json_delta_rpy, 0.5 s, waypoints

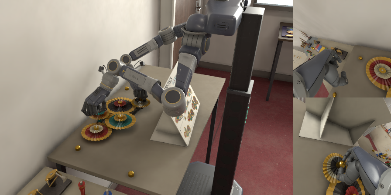R 416 58 864, 0 0 -100, -89 45 0, 12, tips 17 27 106, 18 65 107, 6 44 73, -10 41 64, -21 39 58. L 443 481 1003, -1 0 -100, -54 -84 1, 19, tips 16 -23 107, 17 -71 108, 6 -43 74, -10 -40 66, -21 -39 59. Base. Camera -201 1402 1735, 34 -79 -50, -92 -40 0

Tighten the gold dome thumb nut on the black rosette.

{"right": {"position": {"x": 3.4, "y": -2.9, "z": 0.0}, "rotation": {"roll": 0.0, "pitch": -0.5, "yaw": -52.8}, "grip": 0.00, "thumb": {"thumb_x": 1.0, "thumb_y": 7.0, "thumb_z": -2.0}, "index": {"index_x": 1.0, "index_y": -8.0, "index_z": -3.0}, "middle": {"middle_x": 0.0, "middle_y": 0.1, "middle_z": -6.1}, "ring": {"ring_x": 0.1, "ring_y": -0.2, "ring_z": -5.9}, "little": {"little_x": 0.7, "little_y": 0.3, "little_z": -4.4}}, "left": {"position": {"x": 0.4, "y": -0.4, "z": 0.3}, "rotation": {"roll": 0.0, "pitch": -0.2, "yaw": -0.5}, "grip": 0.21, "thumb": {"thumb_x": 0.1, "thumb_y": 0.0, "thumb_z": 0.0}, "index": {"index_x": 0.0, "index_y": -0.7, "index_z": 0.0}, "middle": {"middle_x": 0.0, "middle_y": -0.5, "middle_z": -0.6}, "ring": {"ring_x": 0.0, "ring_y": 0.0, "ring_z": -0.1}, "little": {"little_x": 0.7, "little_y": -0.2, "little_z": -0.9}}, "base": {"forward": 0.0, "left": 0.2, "turn_left": 0.0}}
